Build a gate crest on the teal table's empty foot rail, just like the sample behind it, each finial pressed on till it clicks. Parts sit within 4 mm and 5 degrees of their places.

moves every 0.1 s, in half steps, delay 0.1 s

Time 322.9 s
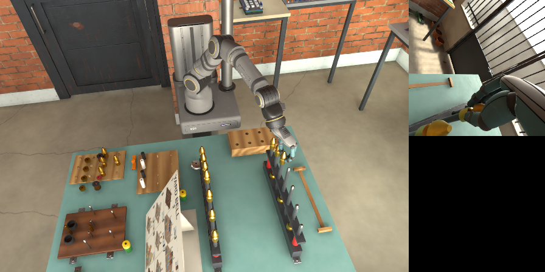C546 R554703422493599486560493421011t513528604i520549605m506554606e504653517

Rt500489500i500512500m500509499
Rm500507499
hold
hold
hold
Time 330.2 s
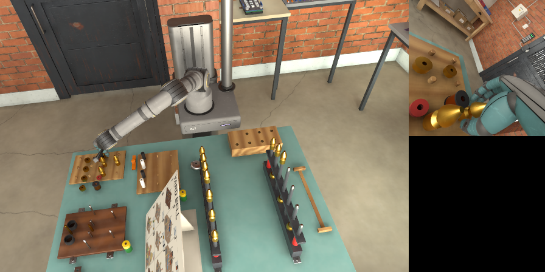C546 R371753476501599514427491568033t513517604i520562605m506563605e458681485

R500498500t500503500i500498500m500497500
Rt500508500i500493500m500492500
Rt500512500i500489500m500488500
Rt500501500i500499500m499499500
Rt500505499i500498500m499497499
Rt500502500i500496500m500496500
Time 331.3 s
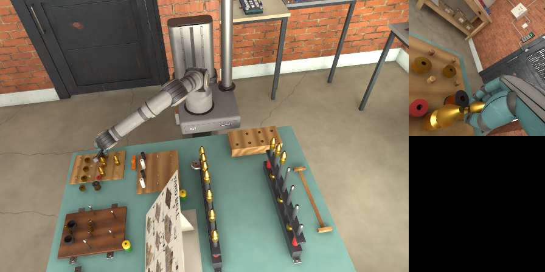C546 R371753476501599514427491568011t513527605i520551605m505551605e458681485

Ri499496498
R500496500t500508498i499496499
R500484500
R500466500m500495498
R500436500
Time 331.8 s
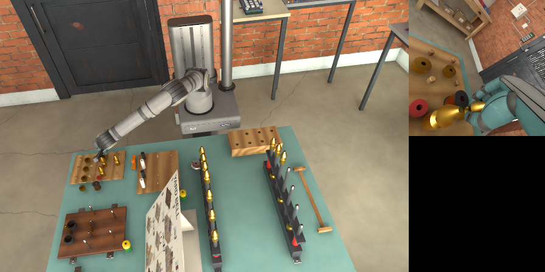C546 R371752476501599514427491568008t513529604i519549605m505550605e458680486

R500412498
R500408498
R500422500
R500452500
hold
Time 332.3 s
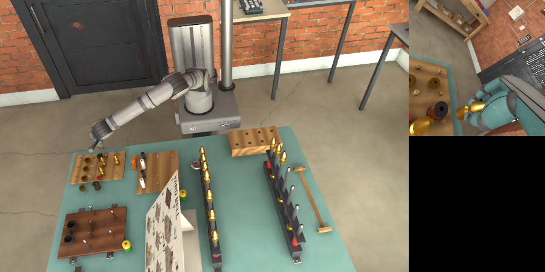C546 R371736476501599514427491568008t513529604i519549605m506550605e459673489

hold
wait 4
R502500500
hold
hold
R502500500
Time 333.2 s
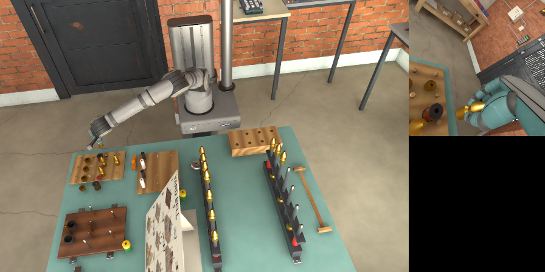C546 R371735476501599514427491568008t513529604i519549605m506550605e459673489

hold
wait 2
B498503498
B496508495
B493514491
B490520487
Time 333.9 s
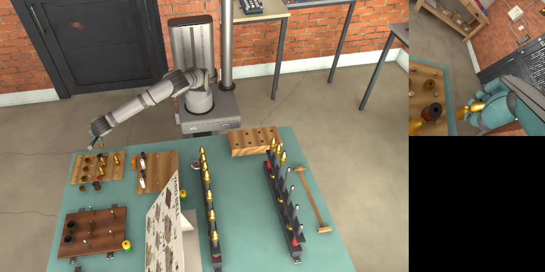C546 R372735478501599514428491569008t513529604i519549605m506550605e461673491

B486526483
B483531479
B481537475
B479542471
B477547468
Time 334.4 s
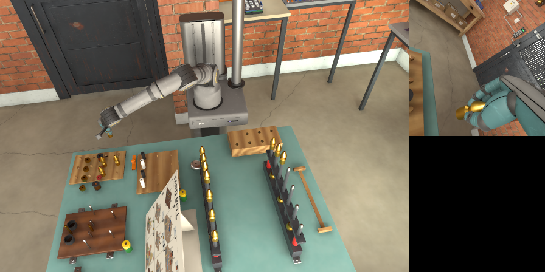C546 R381735494502599514433491574008t513529604i519549605m506550605e471673502

B474551466
B472556463
B470560460
B469563458
B468566456
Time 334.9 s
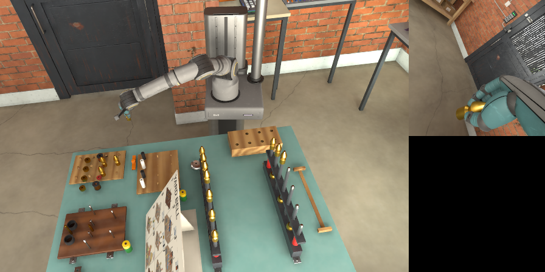C546 R399735522504599514443491581008t513529604i519549605m506550605e491673519

B467569455
B466571453
B465572452
B465572452
B464573452
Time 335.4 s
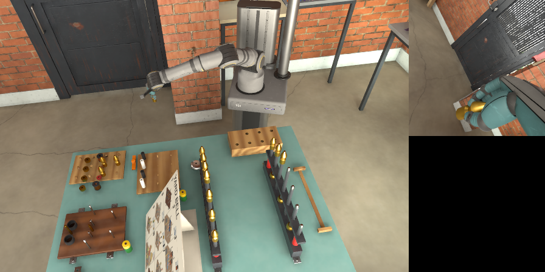C546 R428735554506599513456491589008t513529604i519549605m506550605e518673536

B465573452
B465572452
B466570453
B466569454
B467567455
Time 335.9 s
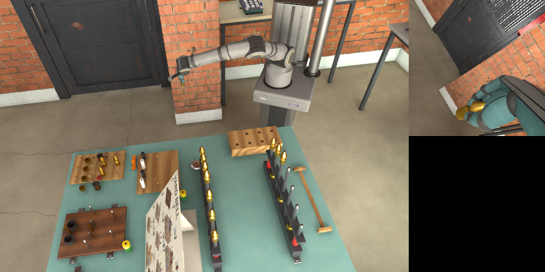C546 R462735582508599512471491595008t513529604i519549605m506550605e548673549

B469564457
B470560460
B472557462
B474553465
B476548468
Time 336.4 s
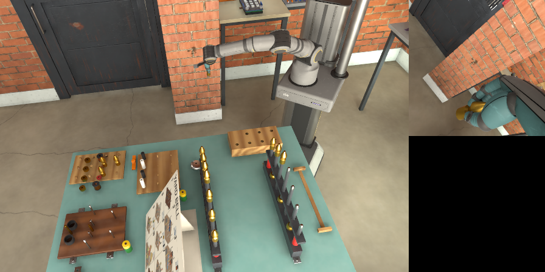C546 R495735601510599510485491599008t513529604i519549605m506550605e575673556

B478543471
B480538474
R498500500 B483533478
B486527482
B489521486
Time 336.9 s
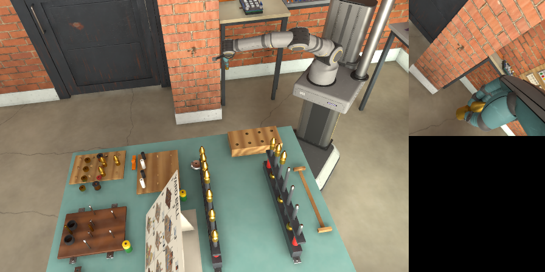C546 R518735610510599510494491599008t513529604i519549605m506550605e592673559

B492515490
B495510494
B499505496
B503506492
B508513482
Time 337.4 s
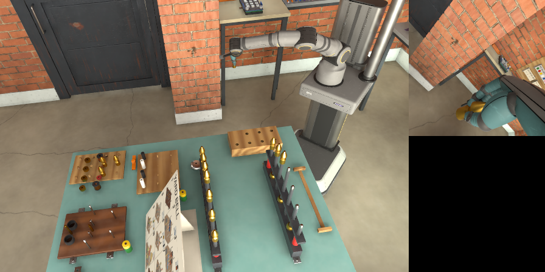C546 R524735612511599509497491600008t513529604i519549605m506550605e596673559

B513524469
B518534458
B523542447
B528548438
B532553429
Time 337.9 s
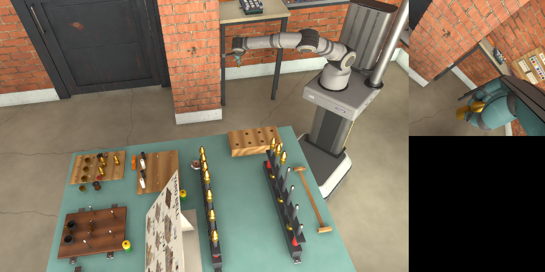C546 R534735614512599508510491599008t513529604i519549605m506550605e598673550

B535558423
B538562418
B539564416
B540564416
B539563417
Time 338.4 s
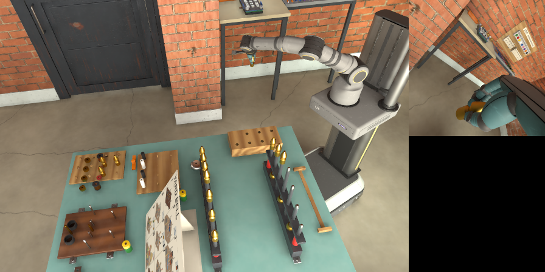C546 R553735613514599504537491593008t513529604i519549605m506550605e597673534

B537561420
B534557424
B531552431
B527546439
B522539449
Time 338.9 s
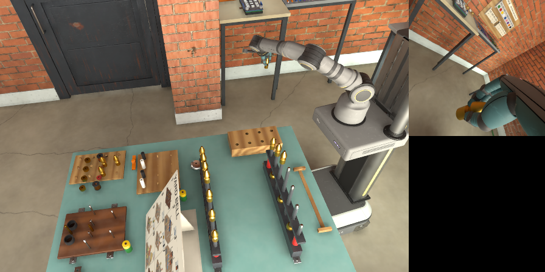C546 R570735606514599501559491580008t513529604i519549605m506550605e593673520

B517531460
B512521472
B507512485
hold
hold
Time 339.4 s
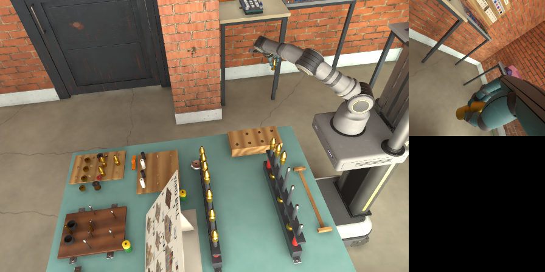C546 R576735603514599499567491573008t513529604i519549605m506550605e590673515

hold
hold
Re512486512
Rt499507498i500496499m499495498e522478519
Re529474524
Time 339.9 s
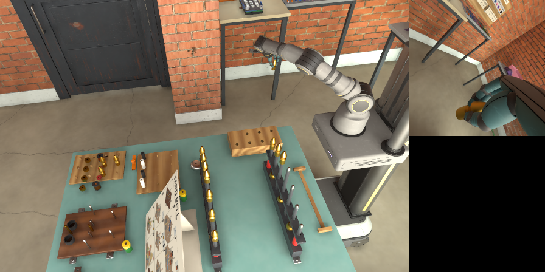C546 R576735603514599499567491573008t513529604i519549605m506550605e592671516

R501498496500498500500e526474516
R500496486500496500500e524472501
R500490468500488500500e523462479
R504486444500480500500e531450454
R505478418500472500500e546434432
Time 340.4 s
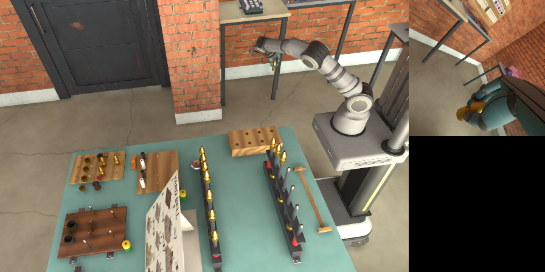C546 R576734600514599500565491576008t512529604i520549605m505550605e597664515

R509472392500464500500e570420419
R511468374500458500500e596416418
R513468364500452500500e620418432
R513470360500452498500e641428457
R513468360500450498500
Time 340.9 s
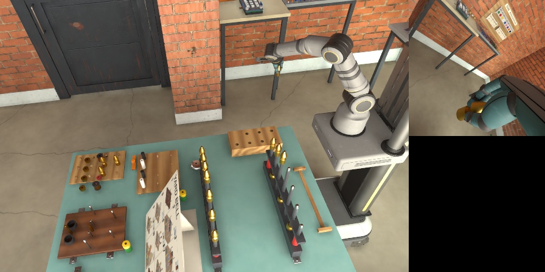C546 R578728577513599505541490591008t512529604i520549605m505550605e617648500

R511468360500452498500
R511466360500450498500
R511466360500452498500
R513464360500452498500
R513464362500452500500
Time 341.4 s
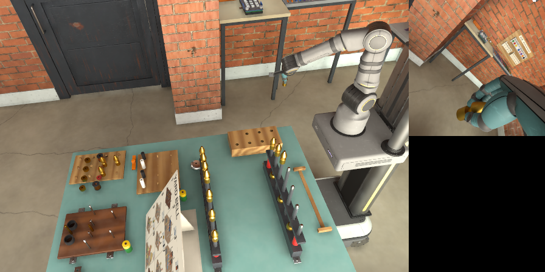C546 R581722548511599510506489599008t512529604i520549605m505550605e648643506

R513464362498452500500
R513464362498452498500t501508498
R511464360500452498500e537518537
R511464360500452498500
R511466360500452498500
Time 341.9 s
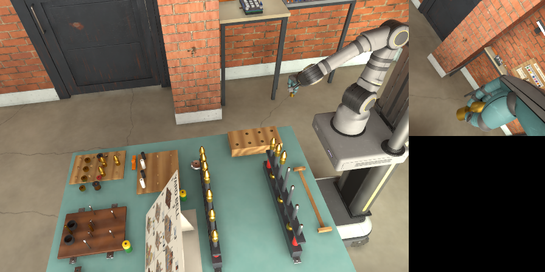C546 R583715519507599514471489595007t513529604i520549605m505550605e660647515

R511466360498452498500
R511464360498450498500
R512464358498450498500
R514464359500450498500e467488491
R514466359500452498500
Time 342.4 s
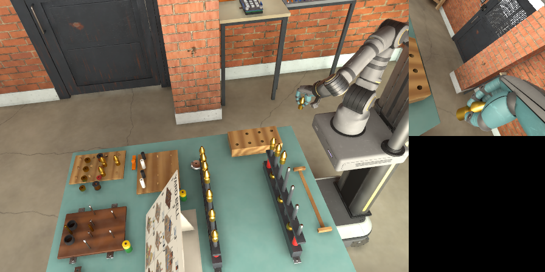C546 R586708490502599516440488579007t513529604i520549605m505550605e658646516

R512466358500452498500
R509466360498452498500
R505468359498450498500
R497472360498450498500
R485478363500450498500
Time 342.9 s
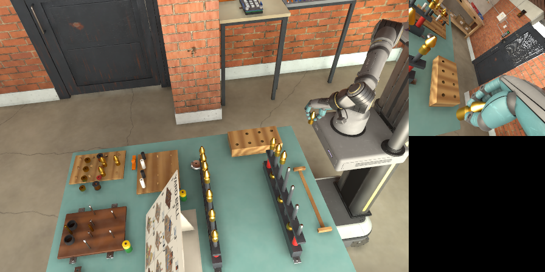C546 R588701461497599517416488553007t513529604i520549605m505550605e650643508

R473484363500450498500
R460490365500450498500
R450494366498452498500
R444496365498452500500
R442496365498450500500
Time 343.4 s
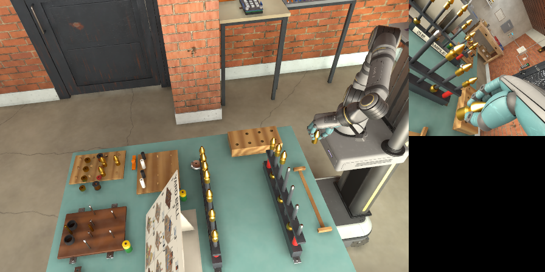C546 R582698433492598515403489520007t513529604i520549605m505550605e641642493

R442498367500450500500
R440498366500450500500
R439498368500450500500e457530417
R439498368498450500500
R441498373498452500500
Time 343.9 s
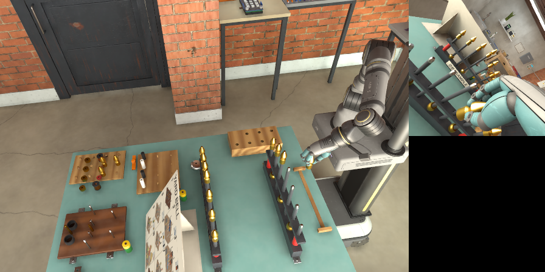C546 R570698405487598513402489485007t513529604i520549605m505550605e632647476

R444504381498456500500
R449514398498462500500
R461526420498470500500
R471534446498478500500
R480532469
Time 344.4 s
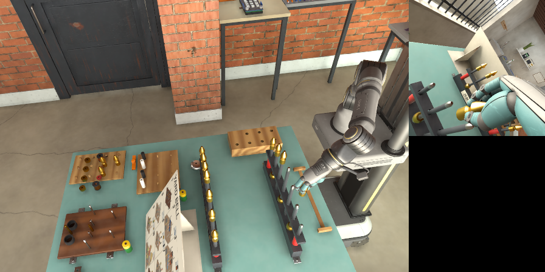C546 R561700383485598509410490458007t513529604i520549605m505550605e623656463

R488520486498494500500
R494508497
hold
hold
Rt502507497i499496498
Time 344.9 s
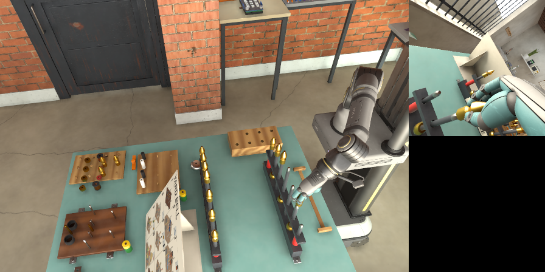C546 R559703379484599507412489454007t513529604i520549605m505550605e622658462

hold
hold
R495498503
hold
hold
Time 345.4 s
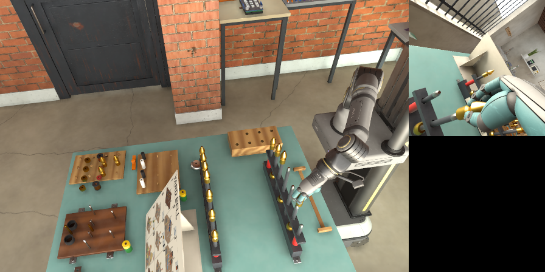C546 R559703380485599507412489455007t514529603i520548604m505549605e622658462

hold
hold
R499502504502500502500t501515494i498493497m500492496
R499508506t502526488i497487494m499487493
R499514504t503529486i497485494m499485492
R497520504t503529485i498484493m500485492
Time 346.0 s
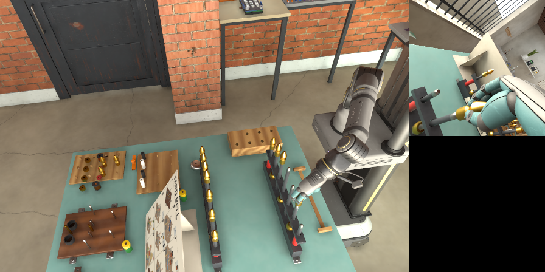C546 R558705380484598508412489455005t514531603i518549604m503548604e622658462

R498524502t502527486m501487493
R498530502t501522489i497486494m502493496
R500536502t500514494i494491496m502499499
R500538500t499507498i494492497m501501501
R500536500t496503500i497492498m501505503
